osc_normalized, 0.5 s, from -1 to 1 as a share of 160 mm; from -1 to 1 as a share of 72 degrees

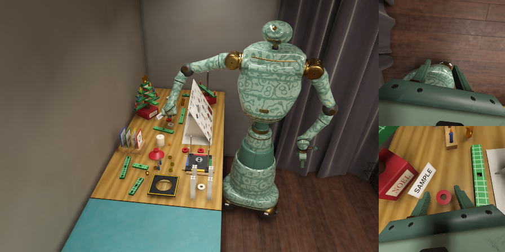R 53 -695 830, -64 -30 -71, -42 91 0, 59. L 26 339 580, -4 19 -98, 100 2 -4, 54. Base. Camera 1727 -23 1954, -79 -24 -56, -29 96 0

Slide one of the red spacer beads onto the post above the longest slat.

[0.014, 0.006, -0.172, 0.000, 0.000, 0.000, -0.08, 0.000, 0.000, 0.000, 0.000, 0.000, 0.000, 0.02, 0.000, 0.000, 0.000]
